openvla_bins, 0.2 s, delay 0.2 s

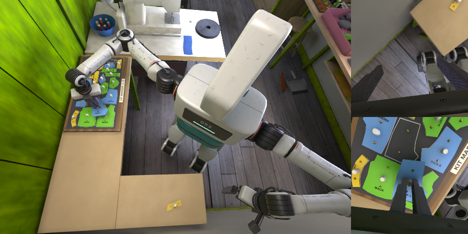R -445 -63 949, -8 41 91, 95 -26 20, 12. L 269 348 704, -9 40 91, -86 -50 14, 128. Base. Camera 958, 9 -40 -91

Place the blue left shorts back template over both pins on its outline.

115 113 139 127 132 136 18 128 128 128 128 128 128 255 128 128 128
